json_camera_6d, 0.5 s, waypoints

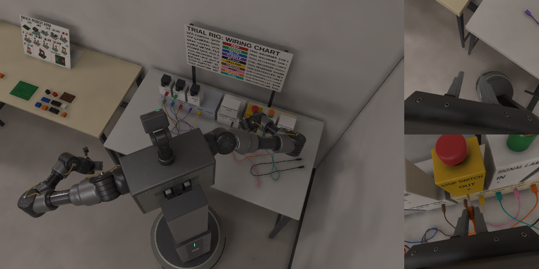R 286 -47 1960, 19 1 98, 93 32 -18, 14. L -586 177 1806, 2 11 99, 100 2 -2, 36. Base. Camera 1874, -1 -48 -88
{"right": {"position": [0.286, -0.047, 1.960], "rotation": [0.317, -0.947, -0.057, 0.929, 0.322, -0.185], "gripper": 0.014}, "left": {"position": [-0.586, 0.177, 1.806], "rotation": [0.018, -0.993, 0.114, 1.000, 0.016, -0.021], "gripper": 0.036}, "base": [0.000, 0.000, 0.000]}

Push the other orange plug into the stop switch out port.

{"right": {"position": [0.297, -0.061, 1.967], "rotation": [0.317, -0.947, -0.056, 0.929, 0.322, -0.185], "gripper": 0.000}, "left": {"position": [-0.586, 0.177, 1.806], "rotation": [0.015, -0.994, 0.108, 1.000, 0.013, -0.023], "gripper": 0.036}, "base": [0.000, 0.000, 0.000]}
